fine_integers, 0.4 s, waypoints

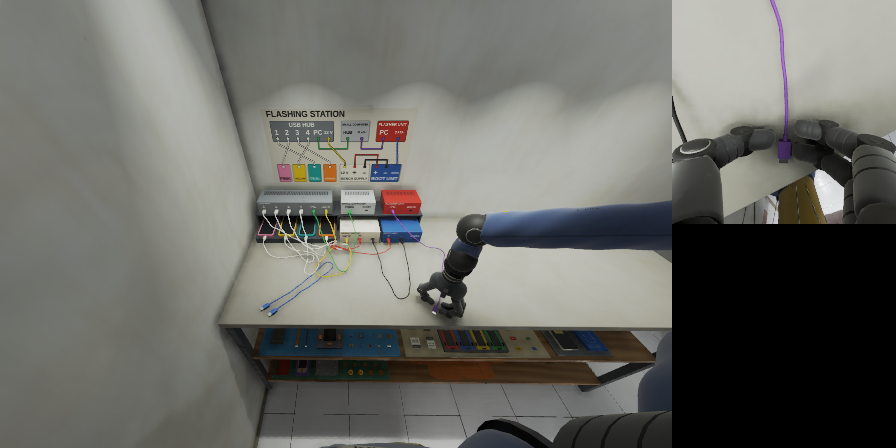R 510 -446 2, 0 -1 -100, -71 -70 0, 20, tips 0 -21 158, 15 20 159, -15 21 159. Base. Camera 139 -22 761, 76 -11 -65, -15 -99 -1
51018,-44571,196,28944,-12100,74,1951,0,-2143,15763,1517,2044,15937,-1517,2071,15921,0,0,0

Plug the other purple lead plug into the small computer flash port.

51038,-44556,213,28952,-12104,82,906,0,-1564,15822,1517,1436,16004,-1517,1483,15978,2,6,1
